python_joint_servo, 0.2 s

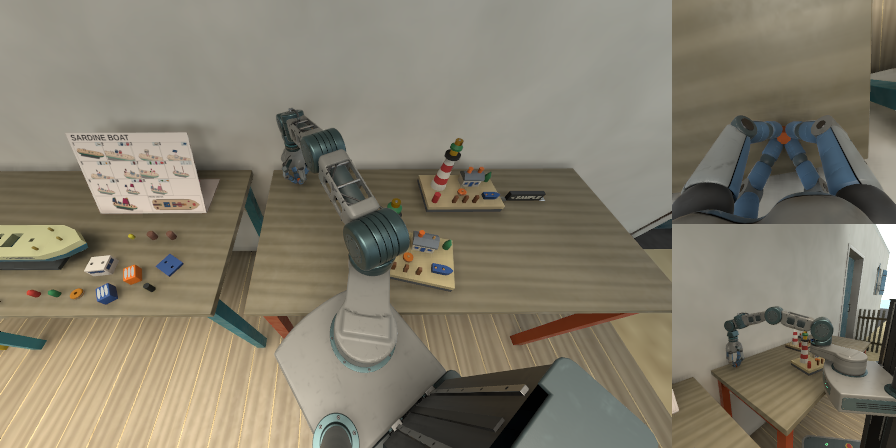R joints 43 -36 69 43 1 68 -5, 714 -187 31, 0 -1 -100, 100 -6 0, 13, tips 0 -16 158, 16 0 157, 0 15 158, -16 0 157. Torso joints 593. Base. Head -35 54. Camera 1 121 755, 48 -34 -81, -58 -82 0
arm.servo_j([0.755, -0.621, 1.203, 0.743, 0.013, 1.194, -0.084])
arm.gripper.move(0.013)
arm.move_thumb(0.000, -0.016, 0.158)
arm.move_index(0.016, 0.000, 0.157)
arm.move_middle(0.000, 0.015, 0.158)
arm.move_ring(-0.016, 0.000, 0.157)
torso.move(0.593)
base.move(0.000, 0.000, 0.000)
head.move(-0.616, 0.948)

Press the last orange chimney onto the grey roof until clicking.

arm.servo_j([0.894, -0.758, 1.095, 0.853, 0.011, 1.192, -0.083])
arm.gripper.move(0.000)
arm.move_thumb(0.000, -0.007, 0.153)
arm.move_index(0.004, 0.000, 0.151)
arm.move_middle(0.000, 0.001, 0.150)
arm.move_ring(-0.003, 0.000, 0.151)
